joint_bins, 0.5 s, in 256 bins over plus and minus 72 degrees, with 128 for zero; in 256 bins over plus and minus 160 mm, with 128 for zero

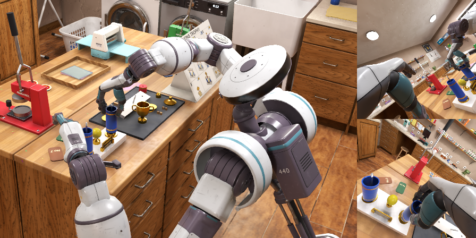R joints 138 27 -84 113 69 -88 77, 693 78 142, 0 0 -100, 99 16 0, 35, tips 21 30 153, 34 85 155, 9 85 154. L joints 38 46 48 134 85 -67 -5, 565 431 222, 69 -31 -66, -60 28 -75, 119, tips 21 14 152, 30 -130 154, 6 -130 154. Torso joints 282. Base. Camera -403 1302 1081, 47 -73 -51, -81 -58 8

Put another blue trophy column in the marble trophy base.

127 129 128 129 127 129 129 44 128 128 128 128 128 128 128 128 128 128 128 128 128 128 128 128 255 128 128 128 128 128 128 128 128 128 128 128 128 128
